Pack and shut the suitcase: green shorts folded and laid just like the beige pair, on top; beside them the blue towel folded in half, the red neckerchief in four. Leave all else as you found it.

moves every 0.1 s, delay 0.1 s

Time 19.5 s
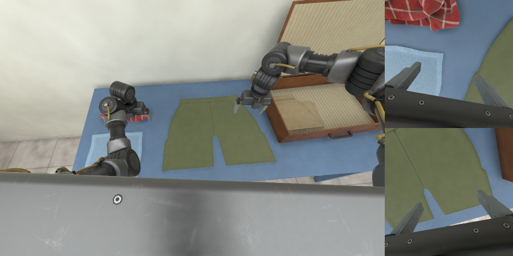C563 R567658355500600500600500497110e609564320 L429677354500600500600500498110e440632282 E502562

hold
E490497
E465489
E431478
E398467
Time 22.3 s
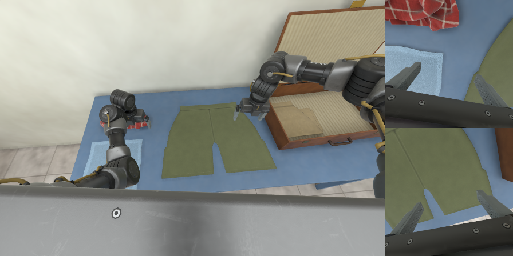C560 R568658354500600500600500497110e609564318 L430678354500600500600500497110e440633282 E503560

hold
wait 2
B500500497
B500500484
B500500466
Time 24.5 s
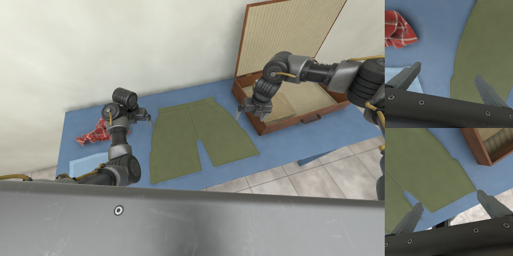C560 R568658354500600500600500496110e610564318 L431678355500600500600500496110e441633282 E503560

L502498503501501500500
L505495511504502500500
L509491521507503500500
L513487531510504500500
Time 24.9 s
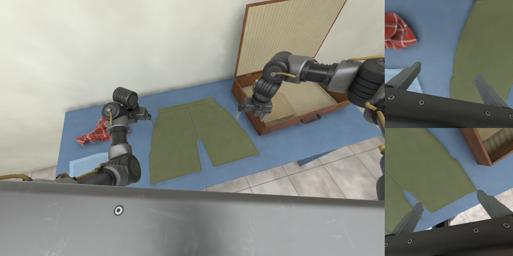C560 R568658354500600500600500496110e610564318 L432677356500600502600500495110e441633283 E503560

L519481541513506500500
L525476548516508500500
L532470552519510499500
L538465555521512498500
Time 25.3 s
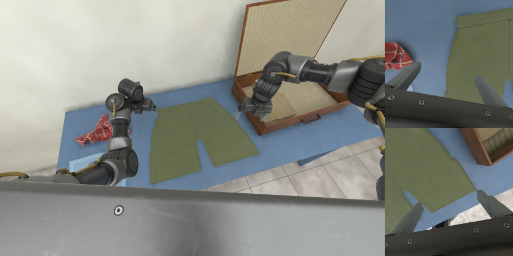C560 R568658354500600500600500496110e610564318 L440668375501597522599503485110e437628291 E503560

L544460555522514497500e491482526
L550457554522516497500e489479528
L554455549522518496500e488477528
L558455543522520496500e488475528
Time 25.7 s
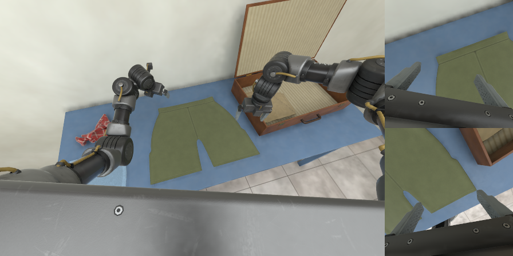C560 R568658354500600500600500496110e610564318 L459652397511587549594507467110e433620302 E503560

L559457535521521495500e486473528
L557461526518523495500e485470527
L554467517516524495500e484468527
L547475509512524497500e484466525
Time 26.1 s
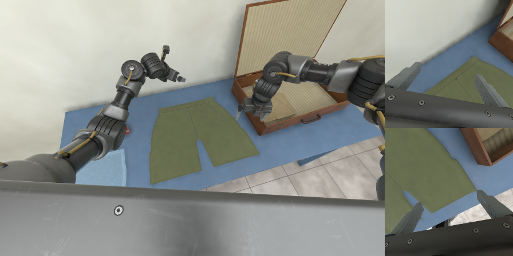C560 R568658354500600500600500496110e610564318 L482636411532570564581515443110e428608313 E503560

L538485502509523498500e484465524
L527491497506523499500e483464522
L515500492503521501500e483464519
L503504490500520503500e485464517
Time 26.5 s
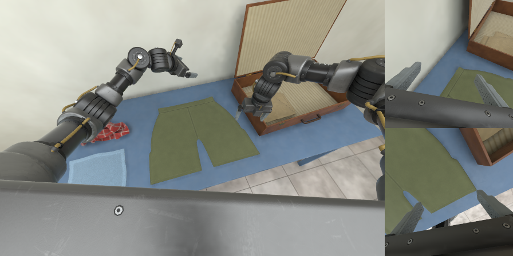C560 R568658354500600500600500496110e610564318 L495630412551562560563521425110e423597320 E503560

L491509490497518504500e485462515
L479511490495515504500e484464513
L470510491494512505500e483466510
L463509492493510505500e485468508
